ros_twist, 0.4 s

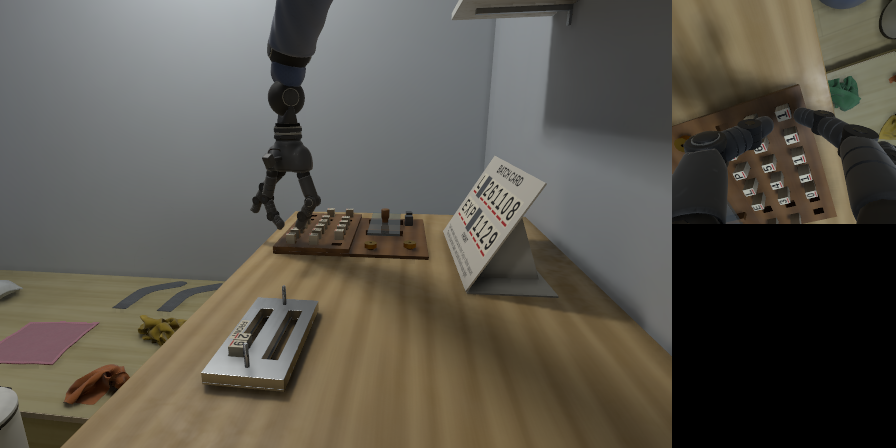R 594 -572 871, -1 0 -100, 34 94 0, 71, tips 0 -24 176, 15 21 178, -15 118 160. Base. Camera -299 -848 1122, 94 18 -27, 19 -98 -1

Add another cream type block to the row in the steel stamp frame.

twist: {linear: {x: 0.000, y: -0.003, z: -0.021}, angular: {x: 0.00, y: 0.00, z: 0.00}}
gripper: {position: 0.072}
thumb: {thumb_x: 0.000, thumb_y: 0.000, thumb_z: 0.000}
index: {index_x: 0.000, index_y: 0.000, index_z: 0.000}
middle: {middle_x: 0.000, middle_y: 0.000, middle_z: 0.000}
cmd_vel: {linear: {x: 0.000, y: 0.000}, angular: {z: 0.000}}
